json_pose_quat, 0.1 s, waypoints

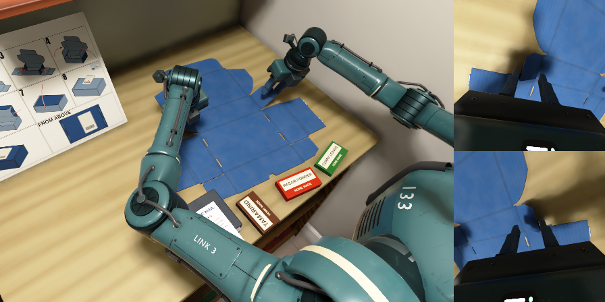R 620 -173 60, 24 17 -96, -7 -98 -19, 41. L 618 124 58, 24 -15 -96, 9 -98 18, 39. Base. Camera 89 410 758, 45 -39 -80, -51 -85 13
{"right": {"position": [0.620, -0.173, 0.060], "rotation": [0.091, -0.988, 0.049, -0.118], "gripper": 0.041}, "left": {"position": [0.618, 0.124, 0.058], "rotation": [0.085, 0.988, 0.055, 0.118], "gripper": 0.039}, "base": [0.000, 0.000, 0.000]}

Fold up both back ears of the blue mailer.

{"right": {"position": [0.623, -0.128, 0.070], "rotation": [0.134, -0.990, 0.001, -0.031], "gripper": 0.040}, "left": {"position": [0.620, 0.088, 0.068], "rotation": [0.125, 0.992, 0.007, 0.034]}}
